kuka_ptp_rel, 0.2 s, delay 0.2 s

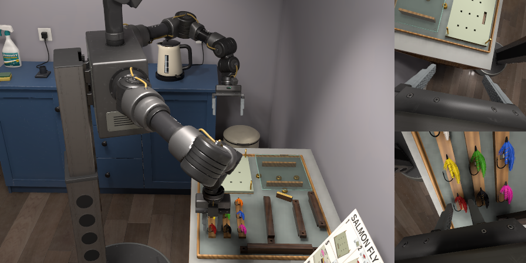R joints 83 74 -121 132 -62 -25 68, 284 -424 858, 0 0 -100, 96 -28 0, 36. L joints 93 33 -106 95 -56 19 50, 528 148 973, -12 -43 -90, -96 27 0, 110. Torso joints 794. Base. Camera -81 -1517 1850, 24 84 -48, 96 -26 1

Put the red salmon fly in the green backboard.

R: PTP_REL {A1 0.12, A2 -0.11, A3 0.03, A4 -0.15, A5 -0.15, A6 0.24, A7 0.04}
R: GRIP(32.2)
L: PTP_REL {A1 -0.02, A2 -0.08, A3 -0.02, A4 -0.16, A5 -0.01, A6 0.07, A7 -0.06}
